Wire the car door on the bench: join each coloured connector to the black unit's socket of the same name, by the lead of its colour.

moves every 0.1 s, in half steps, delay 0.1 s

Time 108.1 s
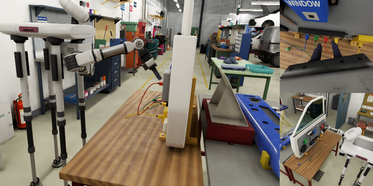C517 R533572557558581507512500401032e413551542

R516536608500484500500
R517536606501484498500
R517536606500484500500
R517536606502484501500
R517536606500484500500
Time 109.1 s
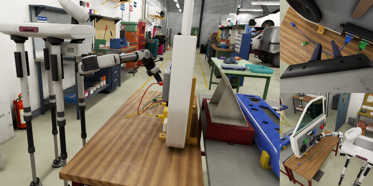C517 R541591613553582523540500408032e436552546

R522538605500484500500
R526538603500482500500
R528538602500482500500
R528538602500482500500
R530538602500482500500
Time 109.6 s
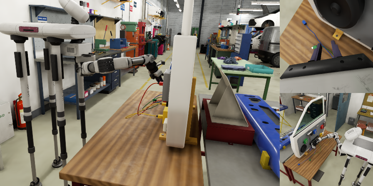C517 R546601641549581531554500416032e456555555

R533540601501480498500
R537540599501480498500
R539538598500480500500
R541540597500480500500
R544542594500478500500
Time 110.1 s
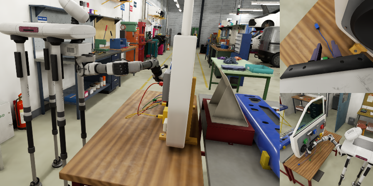C517 R556613670542582540569500428032e479563575

R549544591502476501500
R551544582503476500500
R547548567501476498500
R539546548501478498500
R524540528
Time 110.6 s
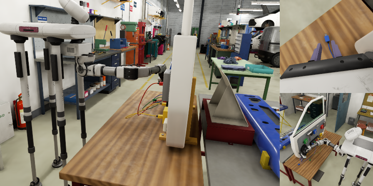C517 R567623690533581548582500443032e490572592

R511530511500496500500
R503516502
hold
R500500500
hold
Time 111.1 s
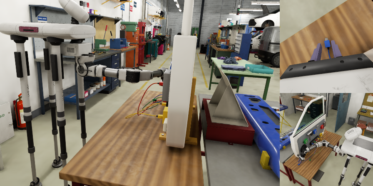C517 R570630694530581550585500447032e492577597

R502504501
R505522504
R507538508501498498500
R507540508
R504530505
R500516503
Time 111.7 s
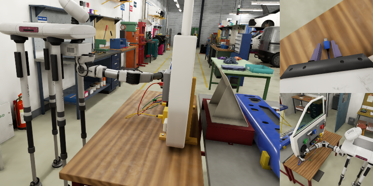C517 R571636695531581550586500448032e492581599

R500506500
hold
R500500500498500499468
hold
R499500502500500500500
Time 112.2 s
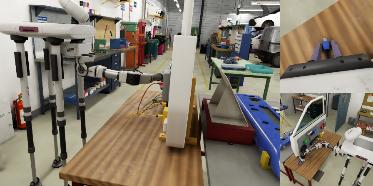C517 R571638696531581550585499448032e492582599

R500500500
hold
hold
R500494500
R500478500500502500500
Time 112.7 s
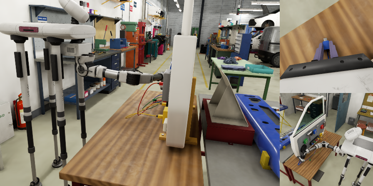C517 R571638696531581550585499448019e492582599

R495460494500506500500
R479448474500516500500
R465442453500524500500
R457438434500526500500
R454438422499526502500
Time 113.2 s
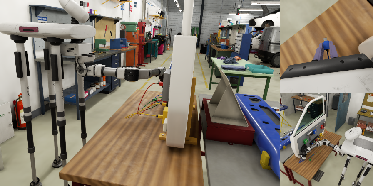C517 R566626689537581546578499438019e490574592

R455438415499526502500
R457436414500526500500
R460436411500526500500
R464438409499526502500
R465438408500524503500
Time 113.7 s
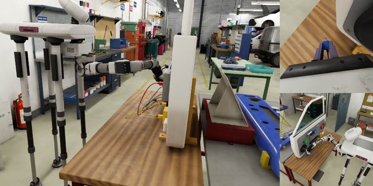C517 R555610666547581536561499421019e477560573

R468438407502524501500
R470440404500524500500
R473440404500524500500
R476440403500524500500
R476440403499524502500
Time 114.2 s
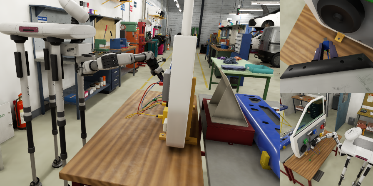C517 R548594641553581525542500409019e459550559

R476442403499522502500
R477444402500522500500
R478446400500522500500e434488474
R477446399500524500500
R478448397499524502500
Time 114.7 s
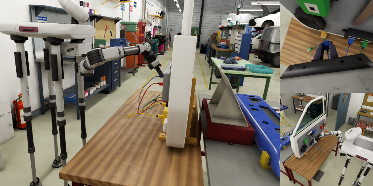C517 R543579615557581514523500403019e441544551

R478448397499524502500
R478450397500522500500
R479452396500524500500e458512486
R478456395500524500500e468522486
R480460394500524500500e467510490
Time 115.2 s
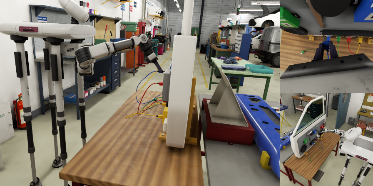C517 R537565585558581500499500400019e425543546

R482462393500526500500
R486468403500526500500
R500480427499524502500
R515488451497518500500
R529494475498510499500
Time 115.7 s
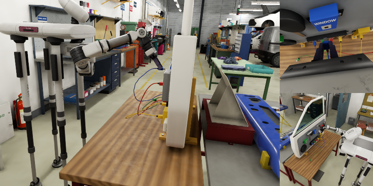C517 R535558564557581489480500402019e419541546

R531500489
R521502496500500500500
hold
R500498500
hold
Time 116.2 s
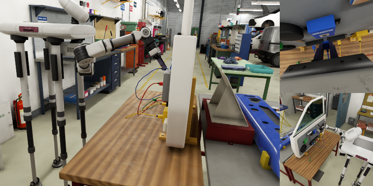C517 R540557562557581487477500403019e424540547

hold
hold
hold
hold
hold
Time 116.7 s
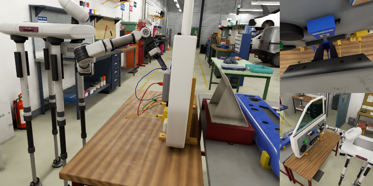C517 R540557562557581487477500403019e424540547

R503500500
R507502500
R511502499
R511500496
R511500496
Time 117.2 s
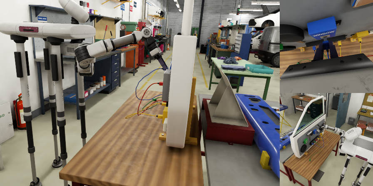C517 R542558561557581487477500403019e426540548

R511500499
R511502499
R514502498
R515502497
R518502496
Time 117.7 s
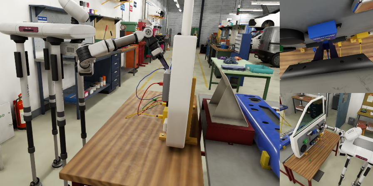C517 R544557561556582487477500403019e428540548

R521502496
R524502495
R525502494
R522502494
hold
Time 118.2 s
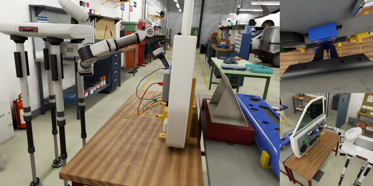C517 R545557561555583487477500403019e430539549

hold
R516502495
R512502497
R508502499
R503502500
R499502502
hold
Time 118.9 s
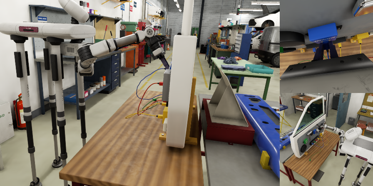C517 R545557561556582487477500403019e429540548

hold
R499502502502500501513
hold
hold
hold
R500498500
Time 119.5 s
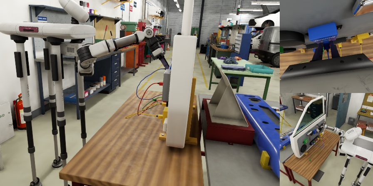C517 R545558561557581487477500403031e428540548

R501498498
R500498500
R490484503
R480466507500500500503e493498500
R473460512500490500500e492504497
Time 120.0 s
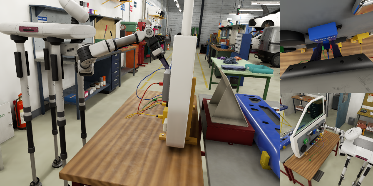C517 R544557561557581487477500403032e428539548

R474468518499480502509e489508494
R477482530499470502500
R482498544500464500515
R485514552502460501500
R489522557502460501520
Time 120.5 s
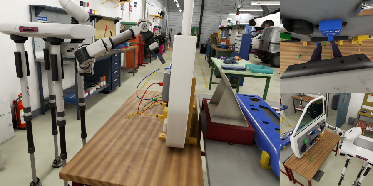C517 R538550569558581500500500400040e425544546

R491532561500460503500
R493536562499462502505
R493542562499462502500
R493544562502462501504
R495548562502460501500
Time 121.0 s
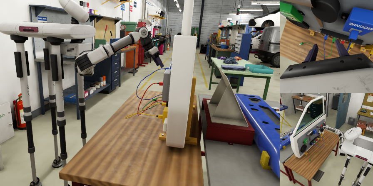C517 R535558583554582517532499405058e427551544

R497548563500460500504
R496550565499462502500
R496552565500462503503
R496554565500460503500
R497554563500460500500
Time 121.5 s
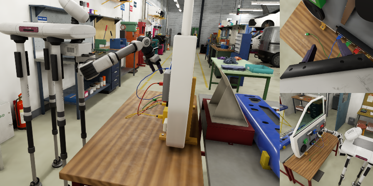C517 R533571600544583535563500422069e434562544

R497554563500462500500
R497556563499462502505
R495556562499462502500
R495556562499462502500
R495554562500462500500
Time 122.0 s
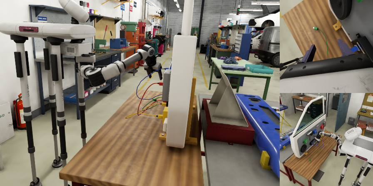C517 R532586617528584547586500449074e443572546

R497554560500460500500
R497554560499460502500
R497556560499462502503
R497554560500462500500
R496554558500462500500
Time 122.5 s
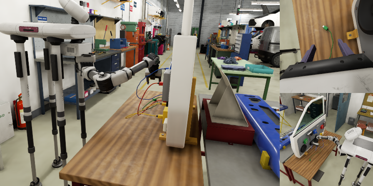C517 R530600633509584553598500482074e454580552

R497554556498462499500
R497554556498462499500
R497552553497462500500
R498552552499462502500
R500552546500462500500
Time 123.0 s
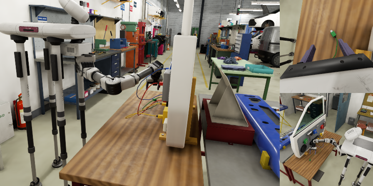C517 R529614648491585553599500517077e466587561

R501550541498462499500
R502544530498466499500
R505536519500472500500
R508530509500484500500
R508526503
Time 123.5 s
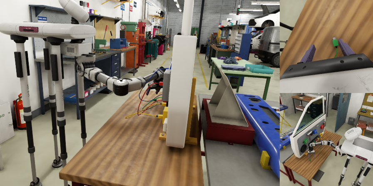C517 R530627657474585546587500549077e476592573

R506518499
R503508500500500500500
hold
hold
hold
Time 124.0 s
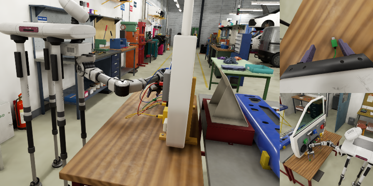C517 R531631657474585546587500549077e476593573

R503516500501500498500
R506534502
R503542502
R500536503498498499500
R499520502
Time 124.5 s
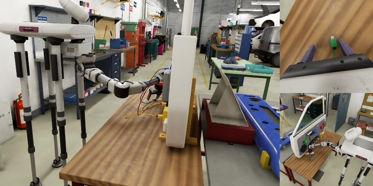C517 R531637658474585546587500550077e476595574

R499508502
hold
R500500500500500500460
R500500500500500500460
R500500500500500500460
hold
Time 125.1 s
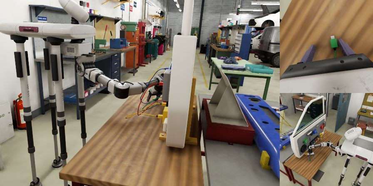C517 R531639658474585545587499550077e476596574

R500500500500500500460
R500500500500500500460
R500500500500500500460
R500500500500500500468
hold
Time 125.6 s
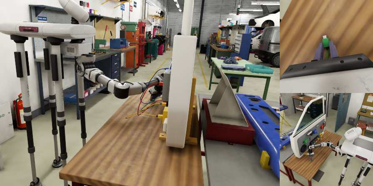C517 R531639658474585545587499550019e476596574

hold
R500496500
R500484500500502500500
R500470500500504500500
R501466498500512500500
R502466497500522500500
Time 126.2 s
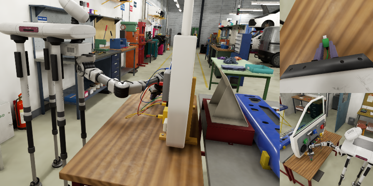C517 R531635658475585546588499548019e476595574

R502464494500530500500
R503460490500536500500
R504460488502540501500
R505460486502540501500
R507460485500538500500e477488475
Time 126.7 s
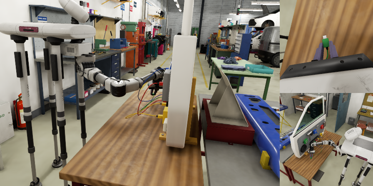C517 R532625656490585552598500520019e471591567

R507460485500538500500
R507460485500540500500
R508460483500540500500
R511460483500538500500
R512460481500538500500
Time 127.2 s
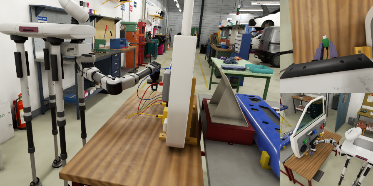C517 R534614652509585552599500484019e465587561

R511458483500540500500
R509458482500540500500
R509458482500540500500
R512458481500540500500
R513458480500538500500
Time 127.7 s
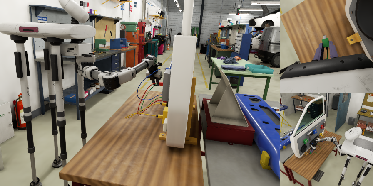C517 R537603647526585545587500450019e461578557

R513458480500538500500
R510458480500540500500
R510456480500540500500
R511456479500540500500
R511458479500540500500
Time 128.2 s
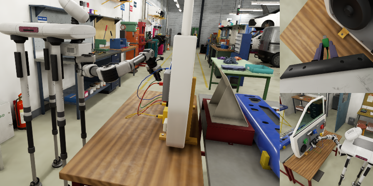C517 R540592642540585534564500423019e459567555

R510458480500538500500e500458507
R512458481498538499500e501460508
R513458480498540499500
R511458479500540500500
R511460479500540500500
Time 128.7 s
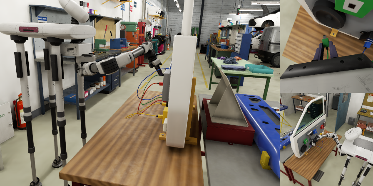C517 R543581636550585517533500405019e459555557

R512462481500538500500
R513462483500538500500
R515464481500540500500
R517468481500540500500
R519474485500536500500e522484524
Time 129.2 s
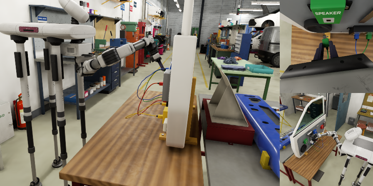C517 R547571631552585499497500400019e460543563

R521482486498530499500e527502521
R523492490498522499500e527510518
R527498491500512500500
R532500492
R522500494
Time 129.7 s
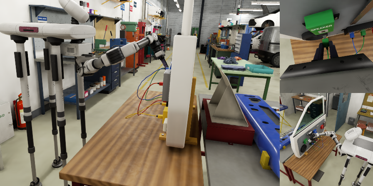C517 R553568628551585488477500403019e466542568

hold
hold
hold
hold
hold
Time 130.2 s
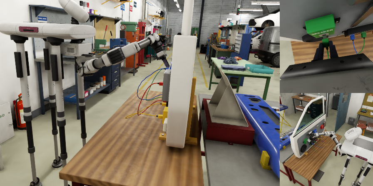C517 R555568628551585488477500403019e467542569

hold
R500500503
R500500503500502500500
R503500502
R508500499
R511500499
R512502497
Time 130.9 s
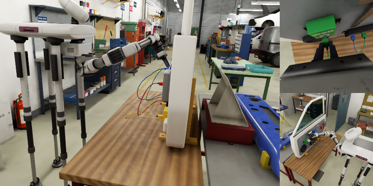C517 R556568628551585488477500403019e468542570

R514500498
R515500497
R518500496
R521500496
R524502495
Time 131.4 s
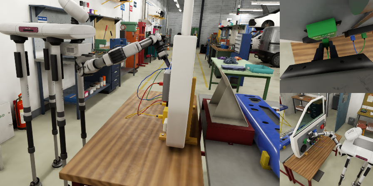C517 R558568628549586488476500403019e469542571

R526502495
R525502494
hold
hold
R518502496
R515502497
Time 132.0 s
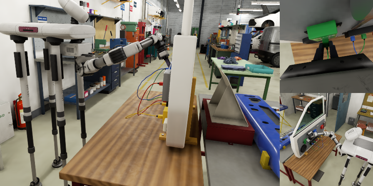C517 R559568627549587488477499403019e470542572

R511502499
R506502499
R502500501
R499500502
hold
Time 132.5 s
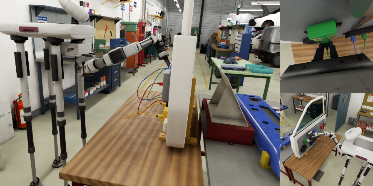C517 R559568627550585488476500403019e469542571

hold
R499500502500500500513
hold
R500500500
hold
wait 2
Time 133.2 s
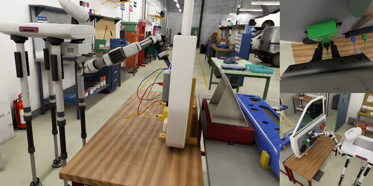C517 R559568628551585488477500403032e469542571

R497496500
R484480505
R466460509
R438446515
R417442519
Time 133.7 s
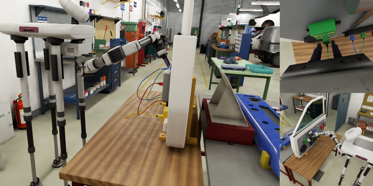C517 R555564628551585488477500403032e467540571

R405450523
R403462524
R421476520e476486489
R445486513
R471496508
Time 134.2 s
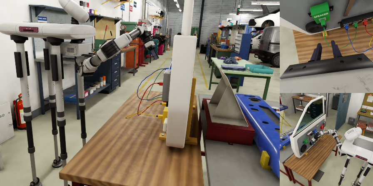C517 R533552633551585488477500403032e458533567

hold
hold
hold
hold
hold
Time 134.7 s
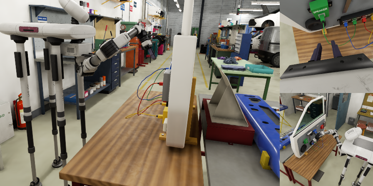C517 R529552634551585488476500403032e457532567

hold
hold
hold
hold
hold
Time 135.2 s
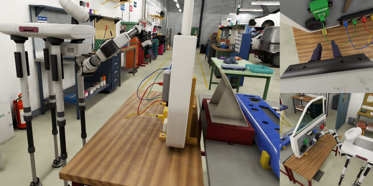C517 R529552634551585488477500403032e457532567

hold
hold
hold
hold
hold
